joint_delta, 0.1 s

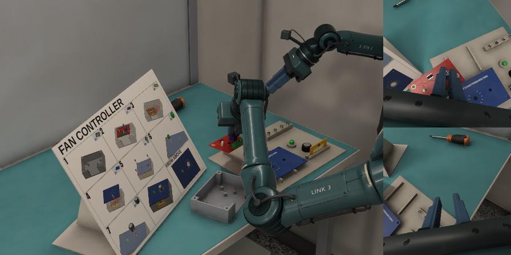R joints 32 69 -27 112 -108 58 6, 523 -317 970, 63 31 -71, 44 -90 -1, 24. L joints 58 12 -52 95 -131 83 2, 528 -49 962, 37 -46 -81, -85 -52 -9, 7. Torso joints 374. Base. Camera -11 1272 1783, 39 -78 -49, -90 -44 -2

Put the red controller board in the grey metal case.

R500500500500499501501500 L454587548577544495489493 B500500500
